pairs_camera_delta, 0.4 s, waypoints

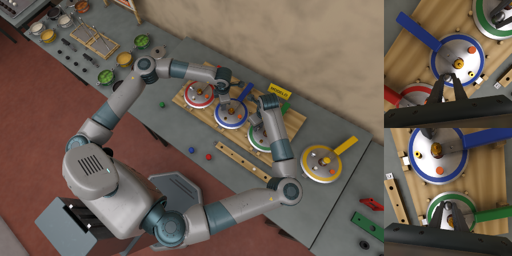R 333 -5 1106, 12 37 92, 85 -52 10, 25. L 165 -120 1174, 13 37 92, 15 91 -39, 25. Base. Camera 1961, -12 -37 -92

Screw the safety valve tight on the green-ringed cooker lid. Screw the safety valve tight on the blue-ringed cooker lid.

R: position x=-1 y=+0 z=+0 rotation rx=-2.1 ry=-6.5 rz=-16.0 grip=+15 | L: position x=-1 y=+0 z=+0 rotation rx=-2.1 ry=-6.5 rz=-16.1 grip=+15 | base forward=+0 left=+0 turn_left=+0.0
